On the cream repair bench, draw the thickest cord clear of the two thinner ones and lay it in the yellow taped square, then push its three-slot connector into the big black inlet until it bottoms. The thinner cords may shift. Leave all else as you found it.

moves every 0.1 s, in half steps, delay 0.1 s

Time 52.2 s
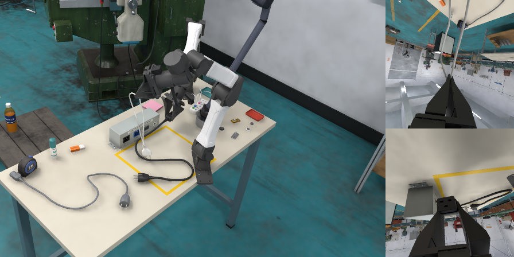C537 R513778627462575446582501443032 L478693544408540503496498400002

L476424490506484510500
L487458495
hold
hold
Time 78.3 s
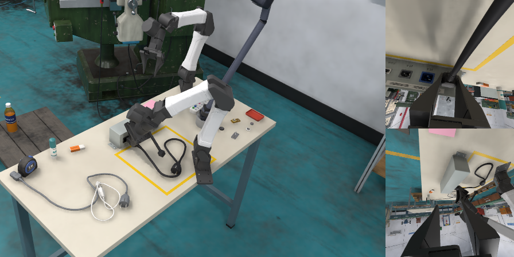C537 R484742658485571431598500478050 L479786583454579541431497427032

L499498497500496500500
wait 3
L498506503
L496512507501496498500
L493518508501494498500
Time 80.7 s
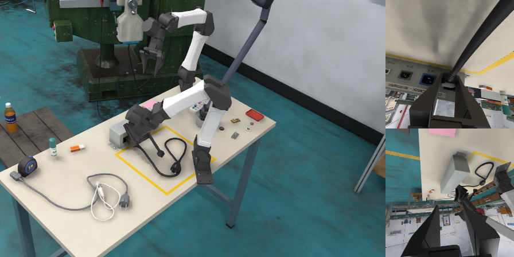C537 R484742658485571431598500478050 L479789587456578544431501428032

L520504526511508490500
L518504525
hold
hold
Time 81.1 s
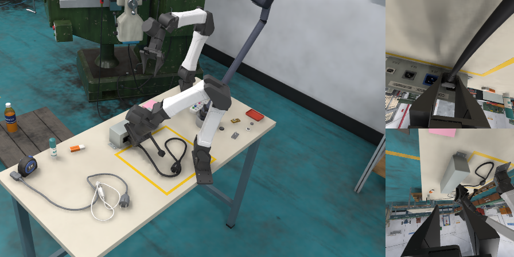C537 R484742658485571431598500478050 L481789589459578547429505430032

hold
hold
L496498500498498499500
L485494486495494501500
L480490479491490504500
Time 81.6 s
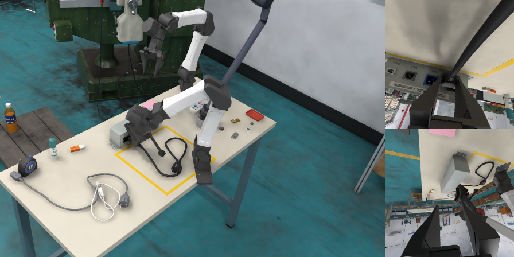C537 R484742658485571431598500478050 L480789587458579545430503428032

L479488481491492504500
L484490488493494503500
L487490495
hold
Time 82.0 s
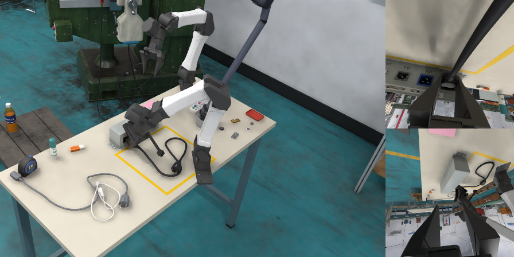C537 R484742658485571431598500478050 L478789585455580539432499426032

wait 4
L483488501502498508500
L476482505502498513500
L470478508503498518500
L467474508502496520500
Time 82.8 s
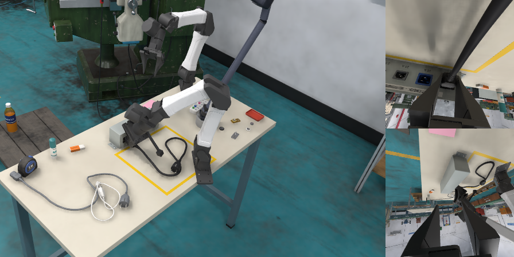C537 R484742658485571431598500478050 L477788585454580539433498426032

L462472505501496522500
L460472502501498522500
L456470500500498523500
L453468498499498525500
L447466494498496527500
L446464493497496528500
hold
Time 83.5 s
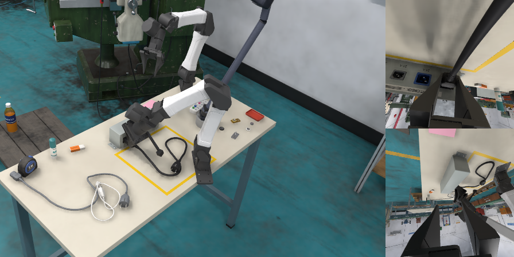C537 R484742658485571431598500478050 L477788585452579538434496425032

L445464495
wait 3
L453470500500498523500
L464478506502502515500
L475484511506504510500
L485490517509506505500
L496496523512508500500
L500498528513510498500
L480486525510510506500
L460474525508508518500
L459472522
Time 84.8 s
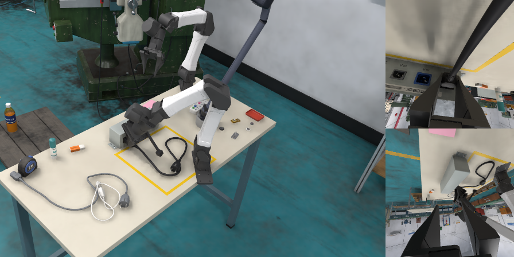C537 R484742658485571431598500478050 L476788586452578540433497426032

L462470521
L462470521508508518500
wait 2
L443458538511512528500
L422446554515516537500
L404432571521522547500
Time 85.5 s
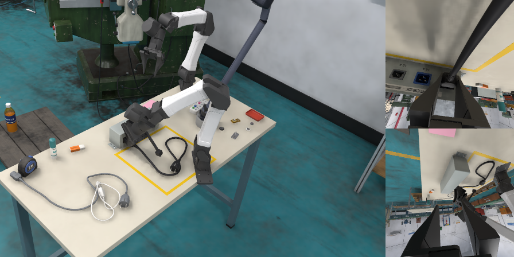C537 R484742658485571431598500478050 L475788586452578540433497426032

L388418587525528556500
L374402602528534566500
L363390614531538574500
L364386615530538576500
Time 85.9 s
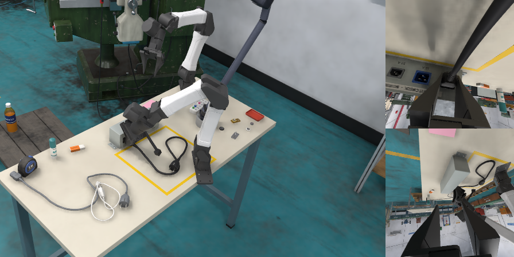C537 R484742658485571431598500478050 L473788588451577542433498426032

L364386615530540576500
L360386626532544579500
L355386639535550586500
R500500500500500500500 L500500500500500500500
hold
L500500500500500500500
hold
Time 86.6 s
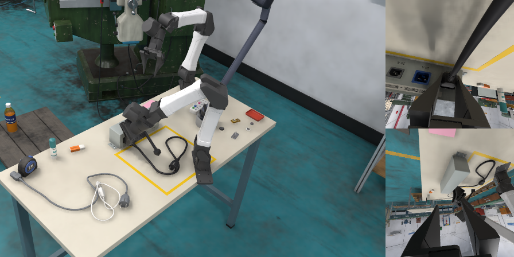C537 R485742658485571431598500478050 L474789588452577541433498426032

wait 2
L468480523507508516500
L443462541513514529500
L419442559518518541500
L397422576522524553500
L378400593528532566500
L360382610531538577500
L351376626534542583500
L344376638539546588500
R500500500 L500500500500500500500
hold
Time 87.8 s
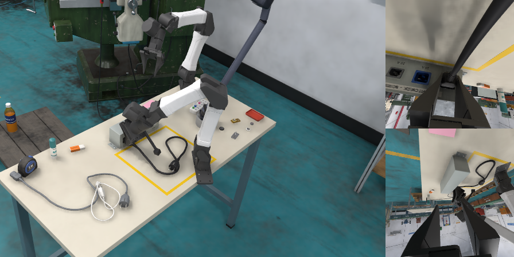C537 R485742658485571431598500478050 L473788588452577541433498426032

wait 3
L468478523509508517500
L443460541513514529500
L421440558519518542500
L399420577523524555500
L379398594529530568500
L362374611534538580500
L346354630538546592500
L332334649544554605500
L322312667549560617500
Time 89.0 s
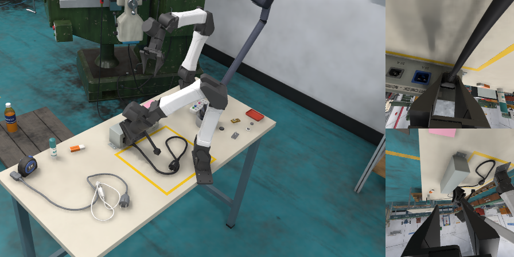C537 R485742658485571431598500478050 L473788589451577541433497426032

R500500500 L500500500500500500500
hold
hold
hold
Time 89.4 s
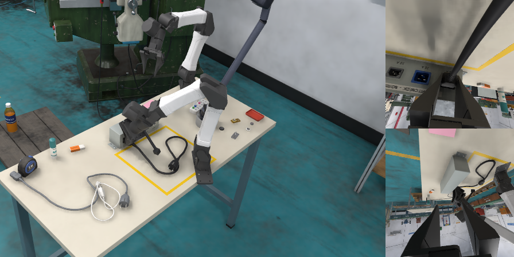C537 R485742658485571431598500478050 L474789588452579540434497425032

L489496507
hold
L475484518508506514500
L450466533512512526500
L427446549519516539500
L405424567525522552500
L385402585529530564500
L365378602533536578500
L349358622539544591500
L334340643545552604500
L323314662550560616500
L500500500500500500500
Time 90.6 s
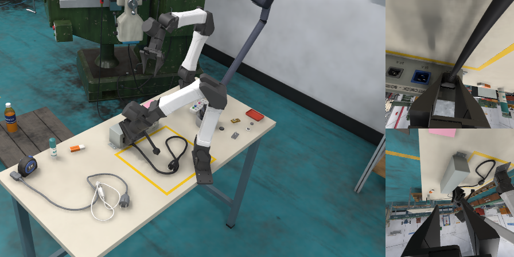C537 R485742658485571431598500478050 L473788589452578541433497426032

R500500500
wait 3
L468480523507508516500
L444464539513512529500
L421446555518518541500
L399428573522524553500
L381408590527530565500
L364390608533536578500
L348370626538544590500
L333350648542552602500
L323328665548560615500
L500500500500500500500
hold
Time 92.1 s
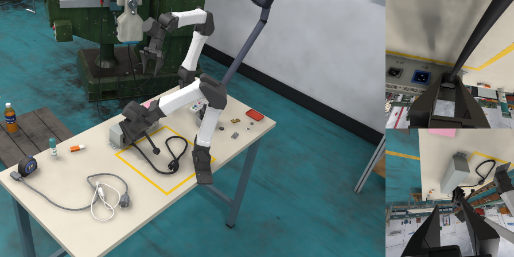C537 R485742658485571431598500478050 L472788589452578541433497426032

hold
R500500500 L492498505
hold
L501502503502502501500
L520514493498500492500
L530520488496498486500
L531520486
L523514493499500490500
L505504503503502499500
R500500500 L495496509504504505500
L494496510
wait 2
L493496508504502505523
hold
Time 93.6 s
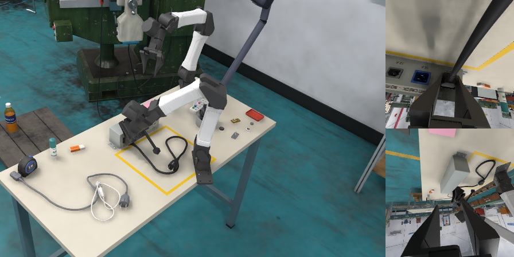C537 R485742658485571431598500478050 L473788588452578539434497425052

hold
hold
L501492505
L503476502503502499500
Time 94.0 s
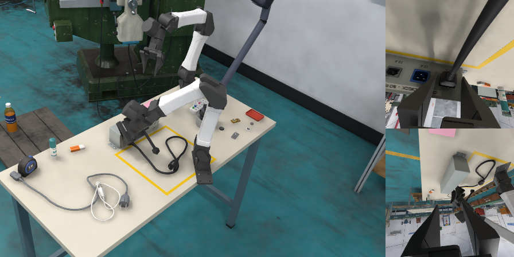C537 R485742658485571431598500478050 L472788588451578540434497425055

L506452501502502497500
L505424499500502496500
L502404497498502499500
L504398493497500498500
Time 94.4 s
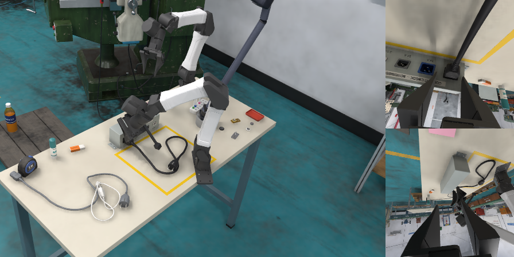C537 R485742658485571431598500478050 L474778588456580540433500426055

L506406490498500496500
L507424488498500496500
L506448490
L504468493
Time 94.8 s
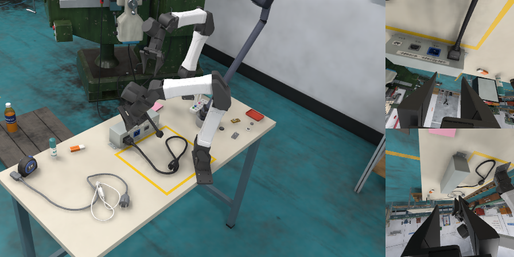C537 R485742658485571431598500478050 L476765587459582539433501426055

L500482496499500502500
L498486496
hold
hold
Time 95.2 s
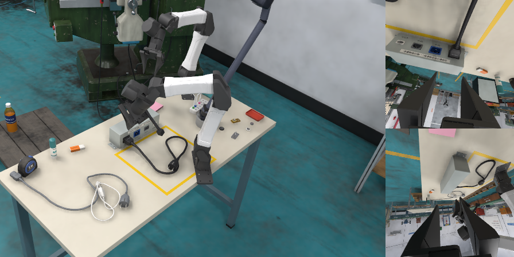C537 R485742658485571431598500478050 L476764587459583539433501426055

hold
hold
hold
hold
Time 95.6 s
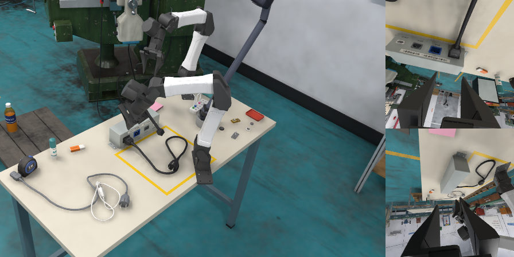C537 R485742658485571431598500478050 L476764587459583539433501426055

hold
hold
hold
hold
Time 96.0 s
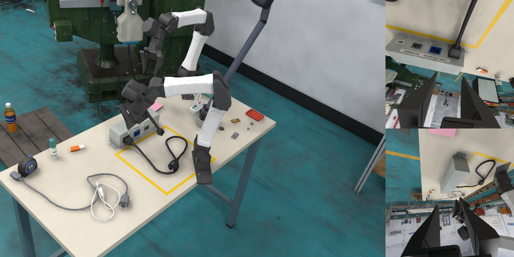C537 R485742658485571431598500478050 L476764587459583539433501426055

done
